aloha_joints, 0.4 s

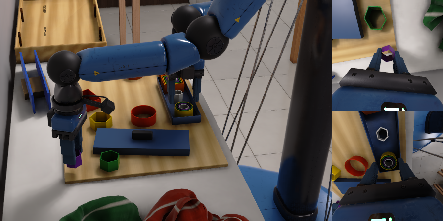R joints -51 2 102 0 -105 -38, 311 73 797, 0 0 -100, -100 0 0, 58. L joints 6 32 59 0 -91 -29, 619 275 792, 0 0 -100, 38 92 0, 34. Torso joints 673. Base. Camera 611 1307 1550, -17 -83 -53, -98 19 2
[0.108, 0.557, 1.027, -0.002, -1.580, -0.499, 0.36, -0.897, 0.041, 1.787, -0.003, -1.825, -0.670, 0.62, 0.673, 0.000, 0.000, 0.000]

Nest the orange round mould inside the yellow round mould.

[0.070, 0.467, 1.250, -0.002, -1.719, -0.476, 0.33, -0.768, -0.017, 1.868, -0.003, -1.849, -0.799, 0.74, 0.673, 0.000, 0.000, 0.000]
